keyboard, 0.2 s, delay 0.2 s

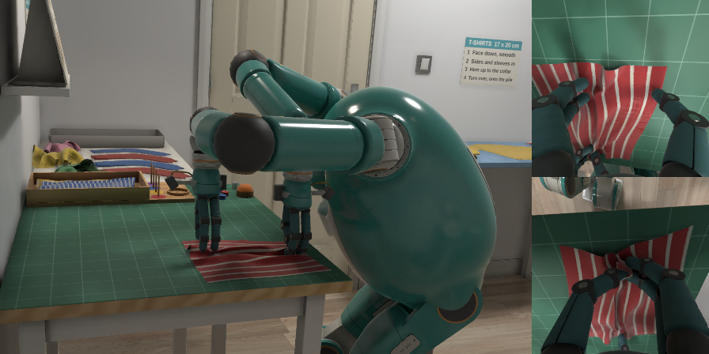R 75 393 1104, -2 100 -1, 32 0 -95, 0, tips 0 3 142, 12 15 144, -12 14 145. L -105 385 1105, 2 99 -12, -28 12 95, 89, tips 0 54 145, 12 -52 147, -12 -52 147. Base. Camera 412, 1 22 98, 100 -6 0

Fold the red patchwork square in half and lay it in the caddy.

R> r3 thumb 0 1 0 L> d2 r4 s2 i1 x27 thumb 0 -5 0 index 0 7 0 middle 0 7 0
